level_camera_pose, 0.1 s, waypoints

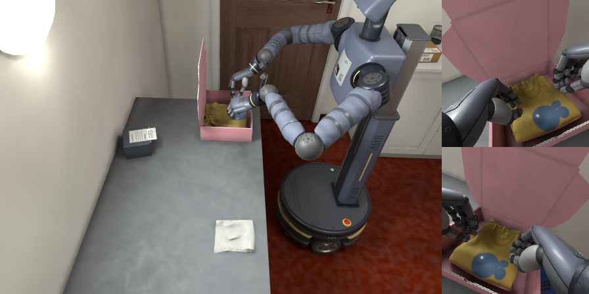R 85 970 1333, -12 93 -35, -99 -11 5, 1, tips 16 40 123, 21 56 125, 4 57 125, -13 58 122, -27 60 109. L 80 970 1210, -9 93 36, 99 11 -4, 5, tips 15 -37 124, 21 -57 126, 4 -58 125, -12 -58 122, -27 -60 110. Base. Camera 1879, 1 70 71, 100 -1 0
R521742583488593465401489505001t500500500i500500500m500500500r500500500l500500500 L520742552491593536599511496005t500500500i500500500m500500500r500500500l500500500 B500500500

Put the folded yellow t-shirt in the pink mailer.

R521743583491594467400490499006t499496501i500502500 L520743552494594533599510490006m500499500
